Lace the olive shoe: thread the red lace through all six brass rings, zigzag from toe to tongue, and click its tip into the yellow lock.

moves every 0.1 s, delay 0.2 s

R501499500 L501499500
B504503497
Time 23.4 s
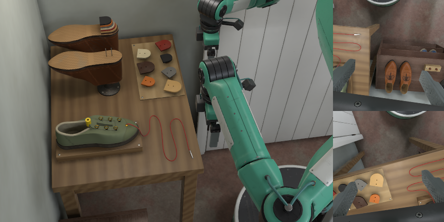C551 R542799556500600500507500400110e598780621 L538769456501600499507499400110e570729371

B513511491
B525521483
B535529476
B542534471
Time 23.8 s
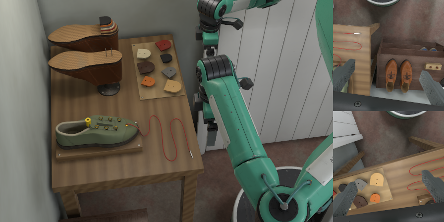C551 R540799556500600500504500400110e596780618 L533768455500600499505499400110e562729368

B543535470
B539532472
B531526478
B521517485
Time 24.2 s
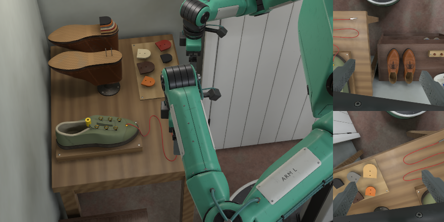C551 R526800548501600501496501400110e589780607 L510770448501600500496500400110e534729362

hold
hold
hold
L502499501
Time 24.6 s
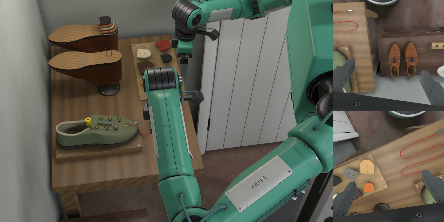C551 R523799547500600501493501400110e588780605 L505769448501600499494500400110e526729360

hold
hold
hold
hold
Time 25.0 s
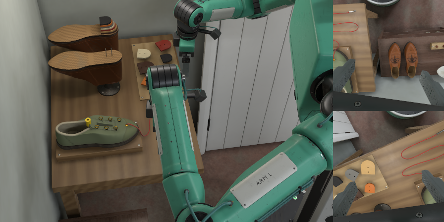C551 R523799548500600500493500400110e587780605 L505769448501600499494499400110e526729360

hold
hold
hold
L501500500
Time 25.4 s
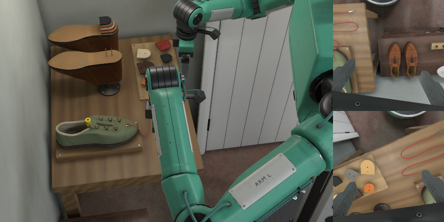C551 R524799548500600500493500400110e587780605 L506769449500600499494499400110e526729360

L503500502502499499500
L508501507505498496500
L512501512508497494500e502503498
L516501516510496491500e502502498
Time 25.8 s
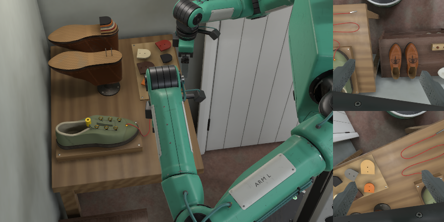C551 R523799548500600500493500400110e587780605 L507769450503600503495503400110e526730360

L520499521513494488500e504506496
L523497525516491485500e506509495
L525493529519489483500e507510495
L526487532521487480500e508510494
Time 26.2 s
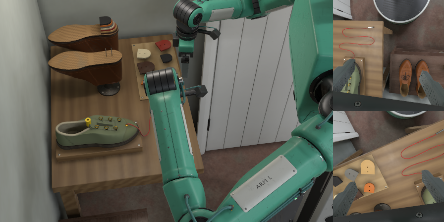C551 R523799548500600500493500400110e587780605 L514770459518596522506521402110e528732359

L526479534522484476500e509511493
L522471535523481473500e510511493
L517463535524478469500e512512492
L508456532524476465500e513513491
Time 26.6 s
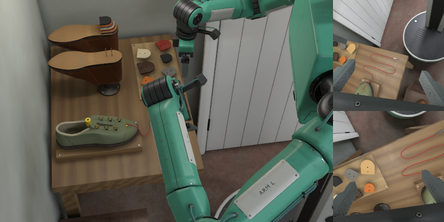C551 R524799548500600500493500400110e587780605 L524762473537574556538543418110e532736356

L497451527524474462500e514514491
L484448521523472459500e515515491
L470449514521471456500e515514491
L456454505520470453500e516513490
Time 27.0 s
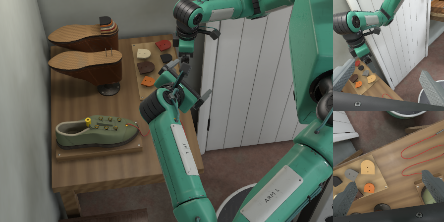C551 R523799548500600500493500400110e587780605 L523742485537528589584531455110e537741352

L446464495519469451500e517513491
L436477485517468449500e518513490
L431492476516469447500e518513491
L431509468515469447500e517512492
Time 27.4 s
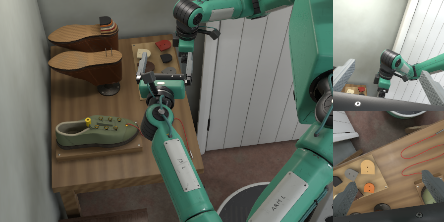C551 R523799548500600500493500400110e587780605 L501727484498488599595470499110e544745348

L435526461513470447500
L444541457511471448500
L455553454509472448500
L469561454508474450500e515506493
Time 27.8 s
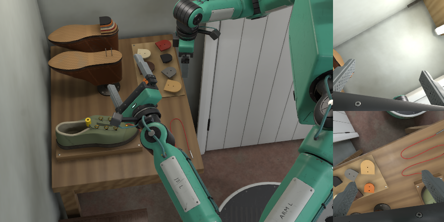C551 R523799548500600500493500400110e587780605 L473737468446492584542411519110e551749344

L482567454506475452500e515507494
L496568457504477455500e514506494
L508564461503479458500e512503494
L517560466502482461500e511503495
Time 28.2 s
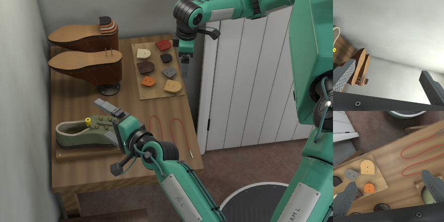C551 R523799548500600500493500400110e587780605 L465764449427531561469406511110e558751340

L524554470501484464500e510502496
L528546474500486468500e508502497
L529537478499488472500e506501497
L528530482499491476500e505501498
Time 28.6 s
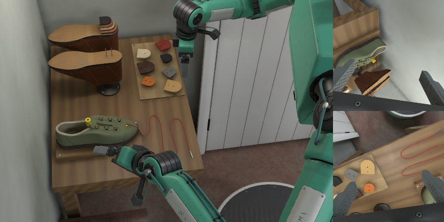C551 R523799548500600500493500400110e587780605 L473787436441566546424435495110e563752338

L526523486499493480500e504501499
L522516489499494484500e503501499
L516510493499496489500
L510506496499498494500
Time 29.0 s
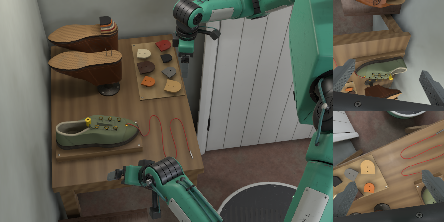C551 R523799548500600500493500400110e587780605 L484798429458582539409461485110e566752336

hold
hold
hold
hold
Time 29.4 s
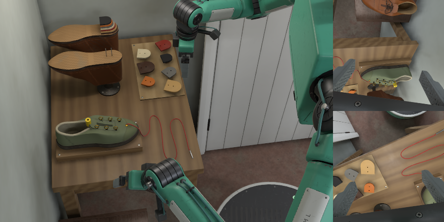C551 R523799548500600500493500400110e587780604 L486800428462584538407466484110e566752336

hold
L502498501
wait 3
R502506488500510500500e494501496 L498500520
R503514474500521500460e489502493 L496501541500500500460
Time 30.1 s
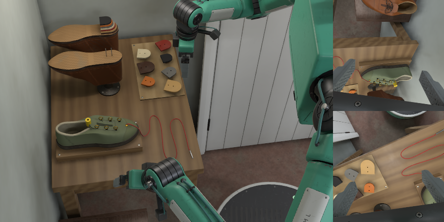C551 R523799548500600500493500400110e587780604 L487800429462584538408466484110e566752336

R503519466500528500460e485502490 L494502558500500500460
R503521463500531500460e484502488 L492502564500500500460
R504522460499533500460e482503486 L493502566500500500460
R505522459499534500465e481503485 L494501566500500500466
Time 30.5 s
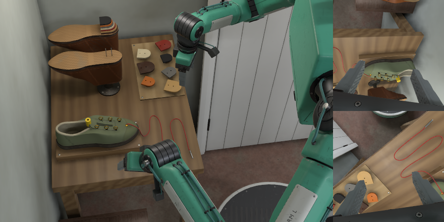C551 R524807535500600501457501410060e582781601 L483801450462585538407466484060e554763351

R505521460500533501500e480503483 L494501565
R504523460500533500500e482505480 L494502566
R504529459499532500500e491515471 L493502565
R504536459499530501500e503523464 L493504564500500501500
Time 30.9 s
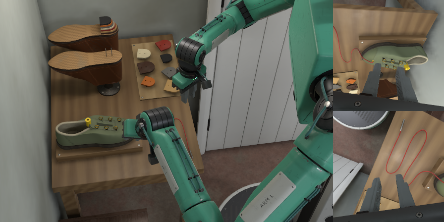C551 R526817517500600501420501440025e574783593 L480802478463585538407467484026e541772375

R504545466500521501500e510523467 L491513559
R503552475500511500500e512518475 L491524552
R502548484499504500500e510512484 L491531534
R501536490 L492531516
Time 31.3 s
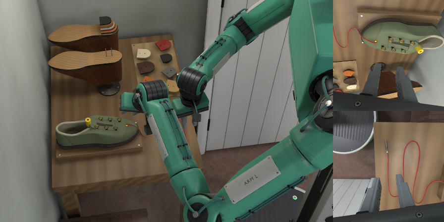C551 R527836503500600501405501468025e577792580 L476808503462585538407466484026e534775399

R501519495 L496520503
R501506498
L501499498
hold
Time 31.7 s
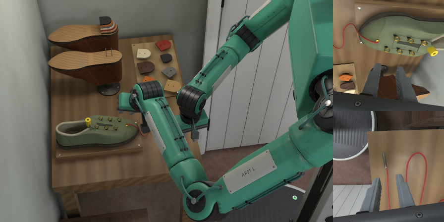C551 R527846500500600500405500469025e579794577 L473817508462585538407466484026e535777404

R501499500
hold
L501500499
R502498499
L501499499
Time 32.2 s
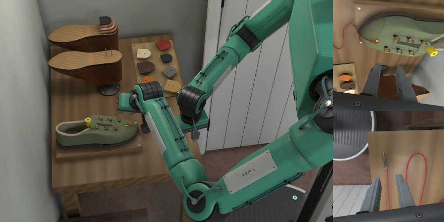C551 R527846500500600500405500469025e579794577 L473817508462584538407466484026e535777404

hold
hold
hold
R501508499500501500494
R502517499
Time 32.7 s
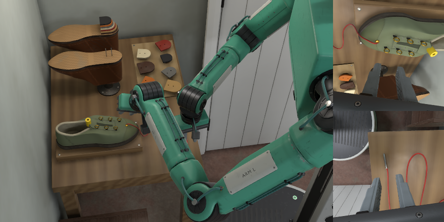C551 R527846500500600500405500469025e579794577 L473817507462584538407466484026e535777404

R504524499501502500500
R504526499
R502522499500501501500
R501517500e501501499
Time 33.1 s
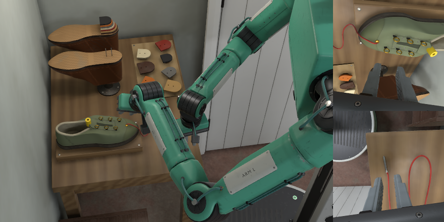C551 R528853500501600501404501471019e582796575 L473817507462584538407466484026e535777404

R501511500e499500500
R501507500
R501504500
hold
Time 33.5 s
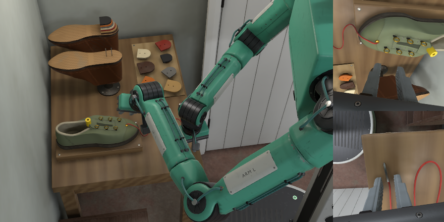C551 R528860500500600500404500471019e582796575 L473817507462584538407466484026e535777404

R501501500500500500480
hold
hold
hold
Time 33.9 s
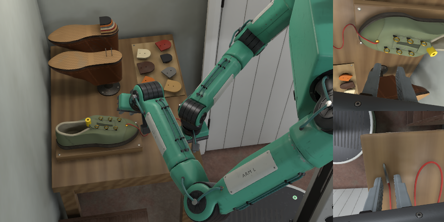C551 R528861500500600500404500471005e582796575 L473817507462584538407466484026e535777404

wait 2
R501488500 L500502499
R498474502 L499505499
R485463510497501502500 L499507499
R472460519494501504500e488486521 L499507500
